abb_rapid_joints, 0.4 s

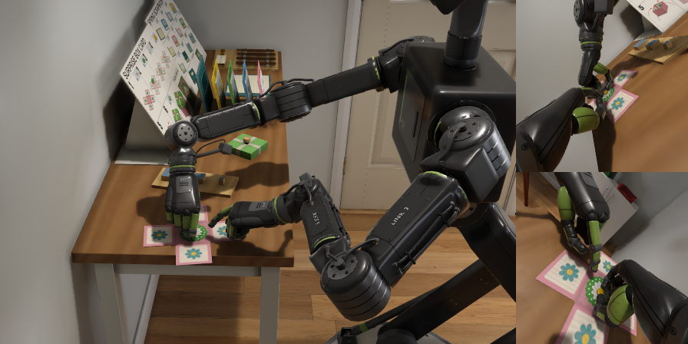R joints 67 4 -65 41 95 -72 -72, 565 28 802, 0 4 -100, -13 99 4, 4, tips 18 33 107, 18 58 108, 6 45 62, -10 43 56, -22 42 51. L joints 56 39 -90 122 0 -73 84, 462 65 813, 34 -7 -94, -92 20 -35, 0, tips 33 -78 95, 29 -109 122, 5 -40 64, -10 -38 58, -22 -37 55. Torso joints 376. Base. Camera 419 1108 1626, 0 -85 -52, -100 -1 2
T_ROB_R: MoveAbsJ [67.3,4.3,-64.9,41.3,94.7,-71.9,-72.1], vmax, fine, tool0;
T_ROB_R: g_MoveTo 3.8;
T_ROB_R: Set_thumb [17.9,32.8,106.6];
T_ROB_R: Set_index [18.2,58.3,108.3];
T_ROB_R: Set_middle [6.2,44.9,62.5];
T_ROB_R: Set_ring [-10.0,43.1,55.7];
T_ROB_R: Set_little [-21.9,41.8,50.6];
T_ROB_L: MoveAbsJ [56.5,38.9,-90.0,122.1,-0.4,-73.1,83.5], vmax, fine, tool0;
T_ROB_L: g_MoveTo 0.0;
T_ROB_L: Set_thumb [33.1,-77.7,94.8];
T_ROB_L: Set_index [29.0,-109.4,121.7];
T_ROB_L: Set_middle [5.4,-40.4,63.8];
T_ROB_L: Set_ring [-9.7,-37.6,58.5];
T_ROB_L: Set_little [-21.9,-37.4,54.6];
Set_torso [376.2];
Set_base [0.0,0.0,0.0];

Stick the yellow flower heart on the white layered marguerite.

T_ROB_R: MoveAbsJ [67.2,4.7,-64.9,42.2,94.5,-71.9,-71.5], vmax, fine, tool0;
T_ROB_R: g_MoveTo 17.2;
T_ROB_R: Set_thumb [17.8,24.8,107.7];
T_ROB_R: Set_index [17.2,69.3,108.1];
T_ROB_R: Set_middle [6.2,43.9,69.5];
T_ROB_R: Set_ring [-10.0,40.1,58.7];
T_ROB_R: Set_little [-20.9,39.8,55.6];
T_ROB_L: MoveAbsJ [56.5,38.9,-90.0,122.2,-0.5,-73.2,83.5], vmax, fine, tool0;
T_ROB_L: Set_thumb [33.0,-77.9,95.0];
T_ROB_L: Set_index [28.9,-108.8,122.1];
T_ROB_L: Set_middle [5.4,-40.4,64.3];
T_ROB_L: Set_ring [-9.8,-37.6,58.4];
T_ROB_L: Set_little [-21.4,-37.7,54.8];
Set_base [-0.1,0.0,0.0];
